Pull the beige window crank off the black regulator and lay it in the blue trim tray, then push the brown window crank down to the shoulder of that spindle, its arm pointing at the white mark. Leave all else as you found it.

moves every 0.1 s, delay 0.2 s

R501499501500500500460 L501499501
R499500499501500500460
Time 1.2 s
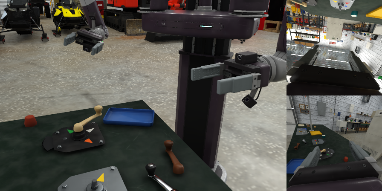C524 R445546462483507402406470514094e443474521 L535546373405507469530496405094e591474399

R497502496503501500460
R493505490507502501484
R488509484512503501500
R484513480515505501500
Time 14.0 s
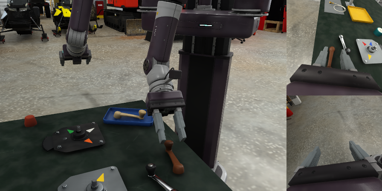C524 R428571505472559576594502533094e467474478 L521590375515558420402500482042e533492434

hold
hold
hold
hold
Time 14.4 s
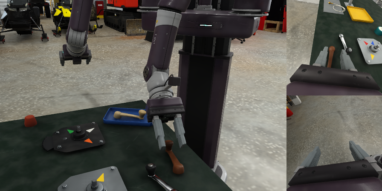C524 R428571506472559576594502533094e467474478 L521592375514558420402500482042e533494434

hold
R502499500 L502499501
hold
R502498500
L501499500
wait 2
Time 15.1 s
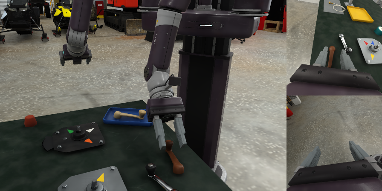C524 R428571505472559576594502533094e467474478 L521592375514558420402500482042e533493434

L503503499
L504507498500501500500
L505512496e500511494
L506516495
L505516495
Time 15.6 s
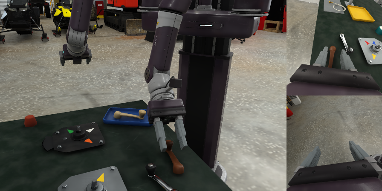C524 R428571505472559576594502533094e467474478 L522594374514558420401500483042e534496432

L503513496
L502509498
L501504499
L501502500
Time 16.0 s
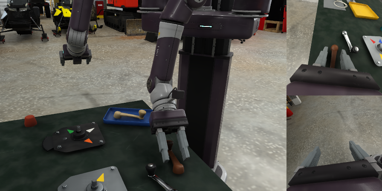C524 R428571505472559576594502533094e468474478 L524601372514558420401500483042e534503431

hold
hold
L501499501501500500460
L501499501501500500460
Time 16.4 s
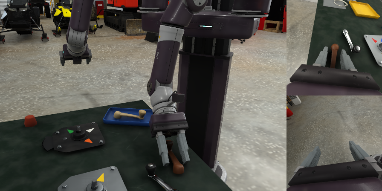C524 R428571505472559576594502533094e468474478 L523602372514558420401500483042e535503431

L501499500500500501467
hold
L501498500
L501493500
